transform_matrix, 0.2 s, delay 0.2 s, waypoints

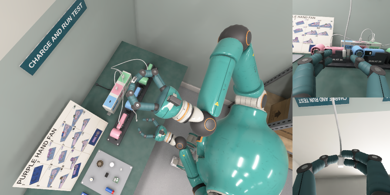R 495 42 640, 95 0 30, -1 100 0, 8, tips 0 -15 129, 12 8 130, -12 12 130. L 469 45 99, 100 1 0, 1 -100 0, 45, tips 0 32 145, 12 -30 146, -12 -30 146. Base. Camera 381 189 1012, 15 -31 -94, -90 -44 1
right matrix: 0.305 -0.005 0.952 0.495 0.002 1.000 0.005 0.042 -0.952 0.000 0.305 0.640; gripper: 0.008; thumb: 0.000 -0.015 0.129; index: 0.012 0.008 0.130; middle: -0.012 0.012 0.130
left matrix: 0.000 0.012 1.000 0.469 0.004 -1.000 0.012 0.045 1.000 0.004 0.000 0.099; gripper: 0.045; thumb: 0.000 0.032 0.145; index: 0.012 -0.030 0.146; middle: -0.012 -0.030 0.146
base: 0.000 0.000 0.000

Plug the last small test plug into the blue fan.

right matrix: 0.305 -0.005 0.952 0.495 0.004 1.000 0.004 0.042 -0.952 0.003 0.305 0.640; gripper: 0.000; thumb: 0.000 -0.006 0.124; index: 0.012 0.002 0.126; middle: -0.012 0.004 0.126
left matrix: 0.000 0.012 1.000 0.480 0.004 -1.000 0.012 0.038 1.000 0.004 0.000 0.100; gripper: 0.037; thumb: 0.000 0.027 0.145; index: 0.012 -0.026 0.146; middle: -0.012 -0.025 0.146
